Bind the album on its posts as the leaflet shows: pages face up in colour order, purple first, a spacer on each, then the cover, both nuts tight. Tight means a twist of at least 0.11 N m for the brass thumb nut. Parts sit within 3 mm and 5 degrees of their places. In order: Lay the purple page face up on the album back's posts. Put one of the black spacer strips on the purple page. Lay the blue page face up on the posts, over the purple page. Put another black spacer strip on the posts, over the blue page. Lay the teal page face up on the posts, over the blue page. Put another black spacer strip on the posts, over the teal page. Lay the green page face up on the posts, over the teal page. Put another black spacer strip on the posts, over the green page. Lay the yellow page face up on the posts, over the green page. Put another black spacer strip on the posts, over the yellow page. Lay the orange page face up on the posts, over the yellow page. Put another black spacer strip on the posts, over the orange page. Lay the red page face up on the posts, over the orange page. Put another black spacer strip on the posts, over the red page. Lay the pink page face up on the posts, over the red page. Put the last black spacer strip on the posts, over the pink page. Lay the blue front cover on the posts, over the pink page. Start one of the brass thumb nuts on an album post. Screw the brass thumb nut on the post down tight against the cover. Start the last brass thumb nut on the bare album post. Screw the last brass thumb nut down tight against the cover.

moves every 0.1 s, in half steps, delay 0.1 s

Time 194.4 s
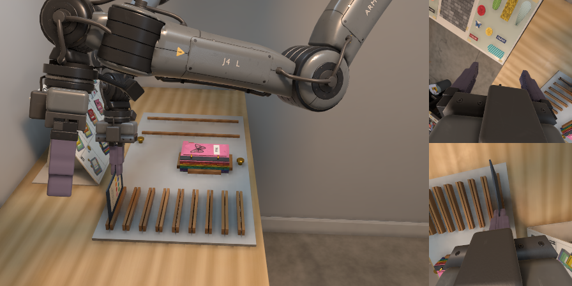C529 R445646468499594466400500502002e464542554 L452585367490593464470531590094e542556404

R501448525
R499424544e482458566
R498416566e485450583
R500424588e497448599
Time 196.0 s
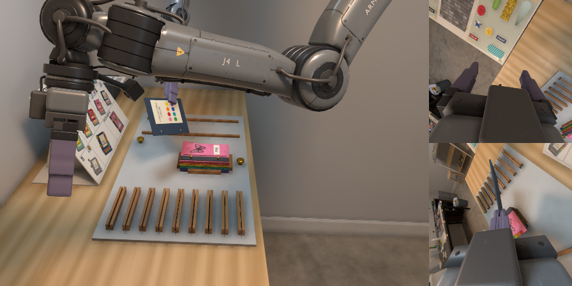C529 R478623530503558418435563542002e490514619 L452585367490593465470531590094e542555404

R580526512463546464500e540572491
R579532503463544464500
R572542497461544463500
R570554496463544464500
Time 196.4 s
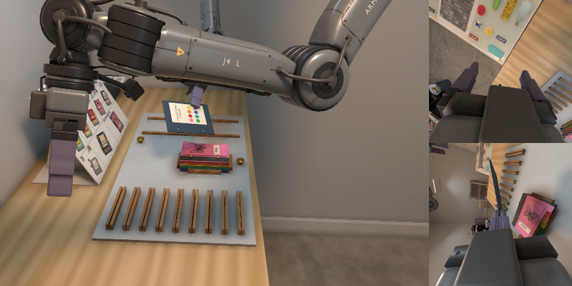C529 R495629532486533407470588536002e503533616 L452585367489593465470531590094e542555404

R559560497468540469500
R540562498476532476500
R523552499484520485500
R509534499494510494500
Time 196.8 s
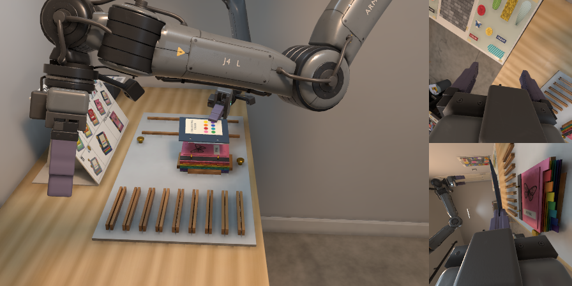C529 R506640532469518407496598520002e522550608 L452585367490593464470531590094e542555404

R500516500499504498500
hold
R500502500
hold
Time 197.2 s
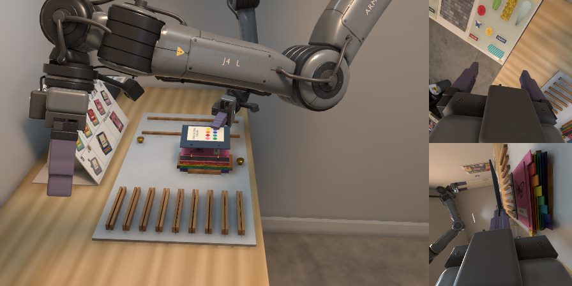C529 R507644532465516408500598517002e528554603 L452585367490593464470531590094e542555404

hold
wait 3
R498510499
R498520499
R501528498
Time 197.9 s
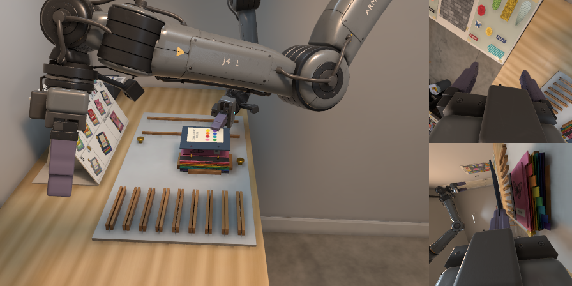C529 R507647532465516408500599517002e530556601 L452585367490593464470531590094e542555404

R500532500
R500526500502500501500
R500518500504500499500
R500510500504500499500
